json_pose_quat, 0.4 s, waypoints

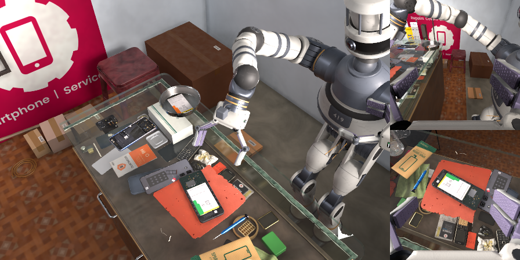R 607 -44 126, 63 21 -74, 32 -95 0, 120. L 271 135 197, 7 -98 -19, -100 -8 4, 120. Camera 989 460 923, -36 -57 -74, -80 59 -6
{"right": {"position": [0.607, -0.044, 0.126], "rotation": [0.057, -0.921, -0.153, -0.354], "gripper": 0.120}, "left": {"position": [0.271, 0.135, 0.197], "rotation": [0.443, 0.575, -0.512, 0.459], "gripper": 0.120}}

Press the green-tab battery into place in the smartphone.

{"done": true}
